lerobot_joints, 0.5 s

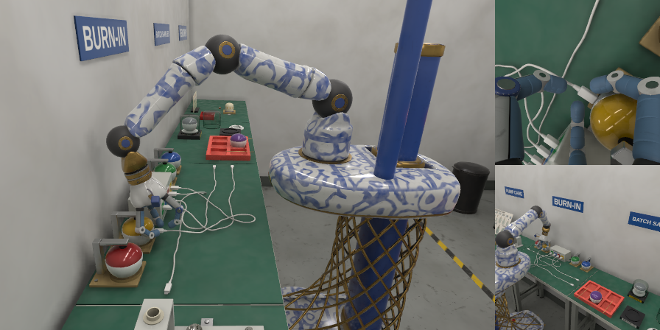R joints -8 64 20 72 -12 64 29, 516 197 46, -33 1 -94, 94 -2 -33, 30, tips 0 -22 132, 20 13 132, -19 11 132. Torso joints 581. Base. Camera 348 953 535, -5 -93 -37, -100 4 4
{"j1.pos": -8.2, "j2.pos": 64.3, "j3.pos": 20.1, "j4.pos": 72.0, "j5.pos": -12.1, "j6.pos": 63.9, "j7.pos": 28.7, "grip.pos": 21, "thumb_x.pos": 0.0, "thumb_y.pos": -22.3, "thumb_z.pos": 132.5, "index_x.pos": 20.5, "index_y.pos": 13.0, "index_z.pos": 132.3, "middle_x.pos": -19.4, "middle_y.pos": 11.4, "middle_z.pos": 132.3, "t1.pos": 581.5, "forward.pos": 0.0, "left.pos": 0.0, "turn_left.pos": 0.0}

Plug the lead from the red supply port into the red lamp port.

{"j1.pos": -11.2, "j2.pos": 56.6, "j3.pos": 23.4, "j4.pos": 85.0, "j5.pos": -16.1, "j6.pos": 58.2, "j7.pos": 22.6, "grip.pos": 20, "thumb_x.pos": 0.0, "thumb_y.pos": -22.4, "thumb_z.pos": 132.5, "index_x.pos": 19.7, "index_y.pos": 10.9, "index_z.pos": 132.1, "middle_x.pos": -19.2, "middle_y.pos": 11.3, "middle_z.pos": 132.2, "t1.pos": 581.5, "forward.pos": -0.1, "left.pos": 0.0, "turn_left.pos": 0.0}
